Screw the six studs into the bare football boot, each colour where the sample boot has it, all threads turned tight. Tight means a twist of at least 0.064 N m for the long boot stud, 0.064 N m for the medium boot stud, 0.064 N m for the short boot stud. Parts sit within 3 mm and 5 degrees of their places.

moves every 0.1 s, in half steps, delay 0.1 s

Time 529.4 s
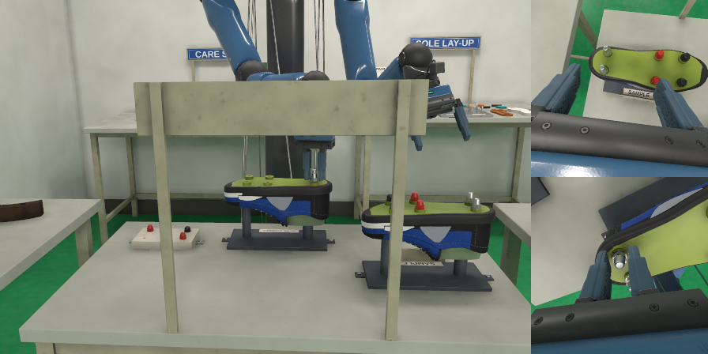C515 R529583568500600500405500531025e489523637 L597554533514577437402521505094e574539642

hold
hold
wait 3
R500500500500500500494
R500500500500524500500
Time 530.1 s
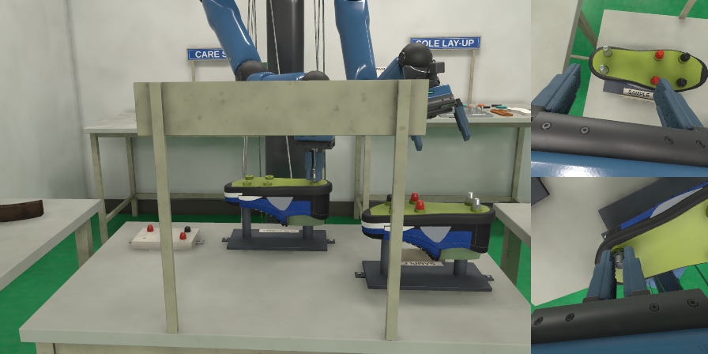C515 R529583568500600501405500531015e489523638 L597554533514577437402521505094e574539642

R500500500498566500500
R500500500498596500500
R500500500500604500500
R500500500500606500500
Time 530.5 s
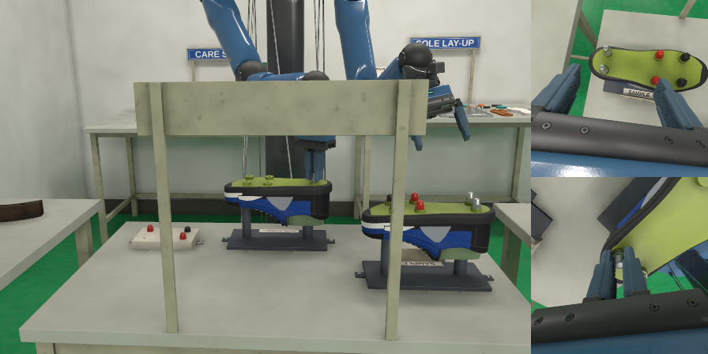C515 R529583568500600500427500568014e489523638 L597554533514577437402521505094e574539642

R498500500500606500500
R498500500500606500500
R498500500500606500500
R498500502500606500500
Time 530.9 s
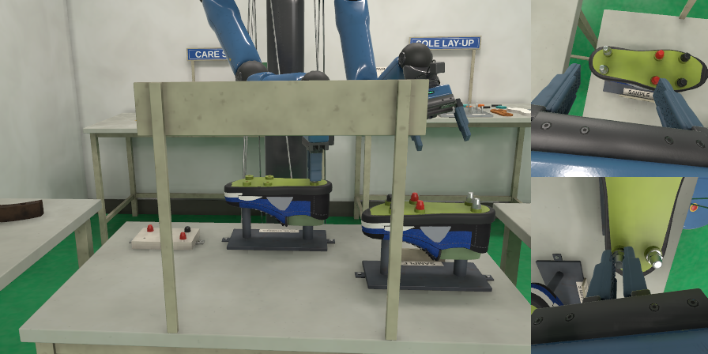C515 R529583568500600500498500600014e489523638 L597554533514577437402521505094e574539642

R498500502500606500500
R498500502500606500500
R500500502500606500500
R500500502500606500500
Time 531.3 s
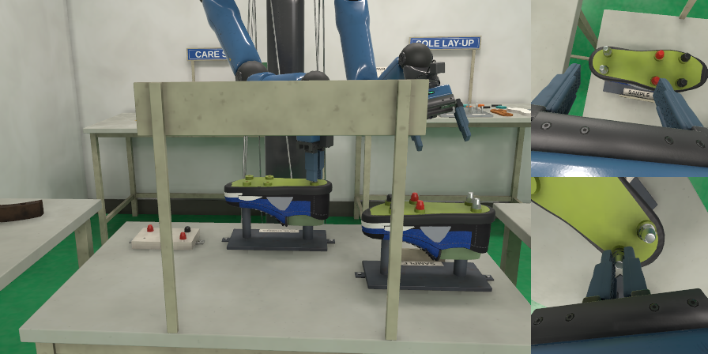C515 R529583568500600500571500570014e489523638 L597554533514577437402521505094e574539642

R500500502500606500500
R498500502500606500500
R498500502500606500500
R500500502500606500500
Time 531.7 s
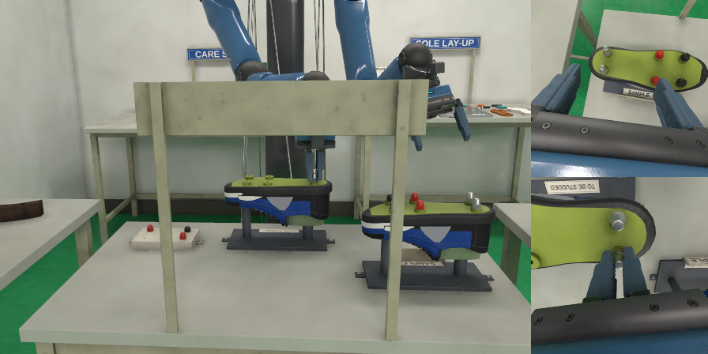C515 R529583568500600500600500498014e489523638 L597554533514577437402521505094e574539642

R500500502500606500500
R500500502500606500500
R500500502500606500500
R500500502500606500500
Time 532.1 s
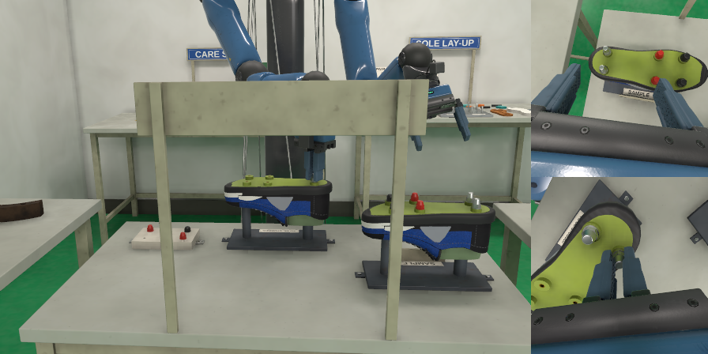C515 R529583568500600500568500426014e489523638 L597554533514577437402521505094e574539642

R500500502500606500500
R500500502500606500500
R500500502500606500500
R500500502500606500500
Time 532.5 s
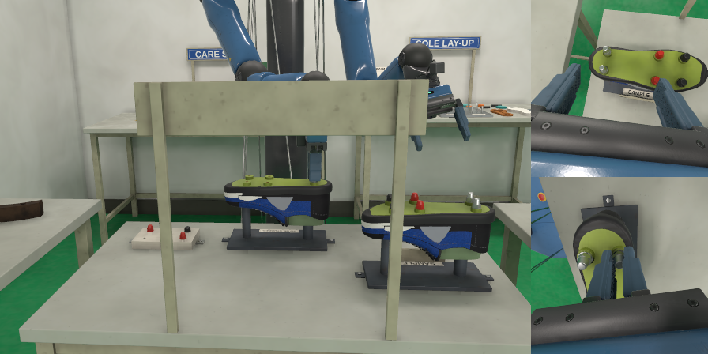C515 R529583568500600500494500400014e489523638 L597554533514577437402521505094e574539642

R500500502500606500500
R500500500500582500500
R500500500500540500500
hold
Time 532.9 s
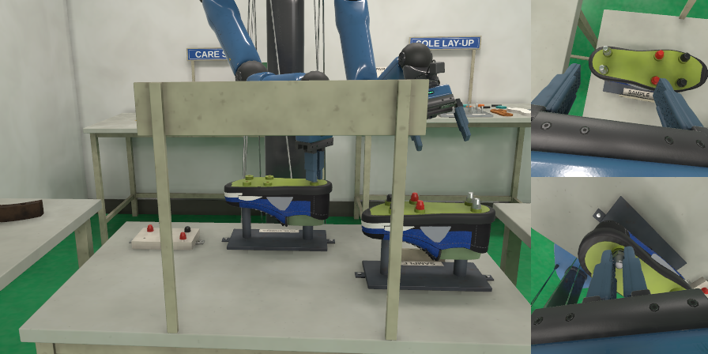C515 R529583568500600500428500430014e489523638 L597554533514577437402521505094e574539642

hold
R500500500500498500511
hold
hold
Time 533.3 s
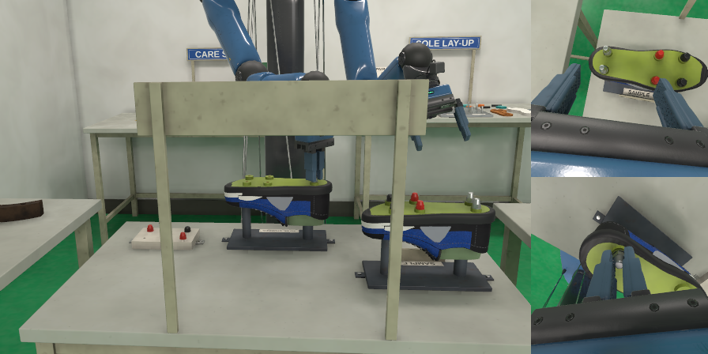C515 R529583568500600500426500433014e489523638 L597554533514577437402521505094e574539642

hold
hold
hold
R500500500500494500500
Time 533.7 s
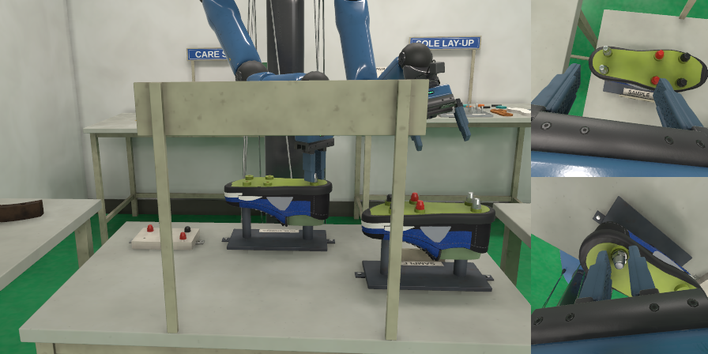C515 R529583568500600500426500433025e489523638 L597554533514577437402521505094e574539642

R500500502500456500500
R500498502500416500500
R500498500500398500500
R500500500500394500500
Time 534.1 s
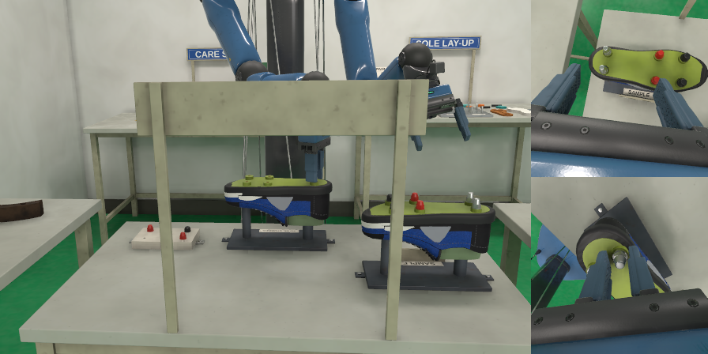C515 R529583568500600500460500408025e489523638 L597554533514577437402521505094e574539642

R500500500500394500500
R500500500500394500500
R500498500500394500500
R500498500500394500500
